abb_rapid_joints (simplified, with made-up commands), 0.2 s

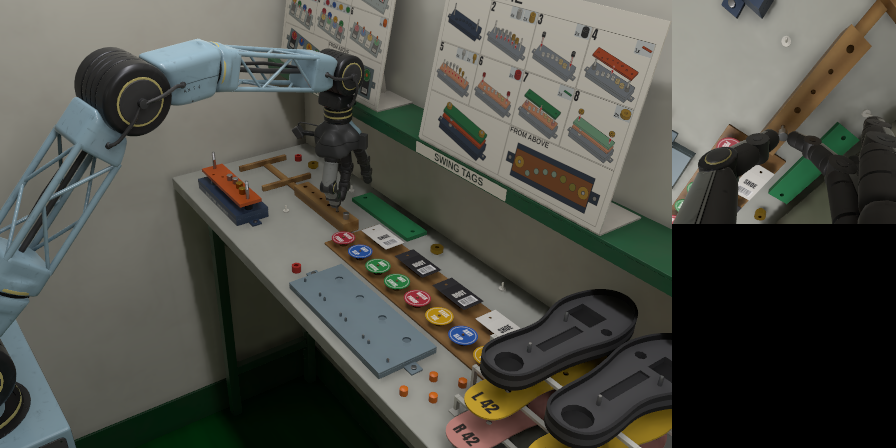R joints -2 37 6 67 -4 76 -24, 849 78 69, 0 0 -100, 85 53 0, 9, tips 0 -19 175, 30 109 170, 0 14 178, -30 103 172. Torso joints 258. Base. Camera 68 -1015 783, 50 70 -51, 81 -58 -1
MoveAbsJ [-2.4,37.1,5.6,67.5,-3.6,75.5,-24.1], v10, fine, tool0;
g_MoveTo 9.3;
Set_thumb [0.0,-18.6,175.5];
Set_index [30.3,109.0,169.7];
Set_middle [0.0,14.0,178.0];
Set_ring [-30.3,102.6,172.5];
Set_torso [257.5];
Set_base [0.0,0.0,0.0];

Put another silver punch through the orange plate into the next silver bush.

MoveAbsJ [-3.0,36.7,5.7,66.0,-3.6,77.5,-23.6], v100, fine, tool0;
g_MoveTo 0.0;
Set_thumb [0.0,-15.7,174.5];
Set_index [30.3,115.4,164.6];
Set_middle [0.0,10.2,176.6];
Set_ring [-30.3,108.3,169.0];
